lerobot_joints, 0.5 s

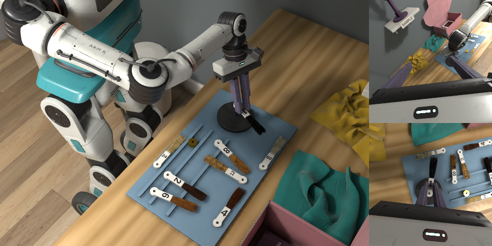R joints 75 -1 -89 77 -124 94 109, 507 26 88, 30 -18 -94, -51 -86 0, 17. L joints 31 56 14 131 -91 92 -9, 438 252 387, 62 -51 -60, -73 -65 -21, 128. Torso joints 384. Camera 728 -759 1041, -29 54 -79, 89 46 0
{"right_j1.pos": 75.2, "right_j2.pos": -1.1, "right_j3.pos": -89.5, "right_j4.pos": 76.6, "right_j5.pos": -123.8, "right_j6.pos": 94.2, "right_j7.pos": 108.6, "right_grip.pos": 13, "left_j1.pos": 31.2, "left_j2.pos": 56.4, "left_j3.pos": 13.6, "left_j4.pos": 130.6, "left_j5.pos": -91.0, "left_j6.pos": 92.0, "left_j7.pos": -8.6, "left_grip.pos": 100, "t1.pos": 384.3}

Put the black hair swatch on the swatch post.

{"right_j1.pos": 73.4, "right_j2.pos": -1.4, "right_j3.pos": -90.8, "right_j4.pos": 74.9, "right_j5.pos": -125.2, "right_j6.pos": 92.0, "right_j7.pos": 108.5, "right_grip.pos": 0, "left_j1.pos": 31.2, "left_j2.pos": 56.4, "left_j3.pos": 13.6, "left_j4.pos": 130.6, "left_j5.pos": -91.0, "left_j6.pos": 92.0, "left_j7.pos": -8.6, "left_grip.pos": 100, "t1.pos": 384.3}
